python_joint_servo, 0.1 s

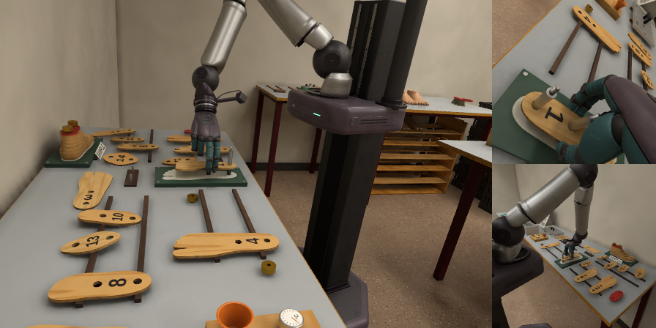R joints 41 54 37 112 22 23 -112, 458 38 44, 1 -1 -100, 28 96 0, 40, tips 16 18 124, 24 73 125, 6 74 125, -10 42 56, -22 42 51. Torso joints 697. Base. Camera 798 830 378, -46 -81 -35, -88 46 10
arm.servo_j([0.723, 0.937, 0.640, 1.951, 0.378, 0.394, -1.955])
arm.gripper.move(0.040)
arm.move_thumb(0.016, 0.018, 0.124)
arm.move_index(0.024, 0.073, 0.125)
arm.move_middle(0.006, 0.074, 0.125)
arm.move_ring(-0.010, 0.042, 0.056)
arm.move_little(-0.022, 0.042, 0.051)
torso.move(0.697)
base.move(0.000, 0.000, 0.000)

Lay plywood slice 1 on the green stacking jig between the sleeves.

arm.servo_j([0.733, 0.993, 0.642, 1.944, 0.371, 0.353, -1.979])
arm.gripper.move(0.026)
arm.move_thumb(0.016, 0.022, 0.124)
arm.move_index(0.024, 0.070, 0.125)
arm.move_middle(0.006, 0.072, 0.125)
arm.move_ring(-0.010, 0.043, 0.056)
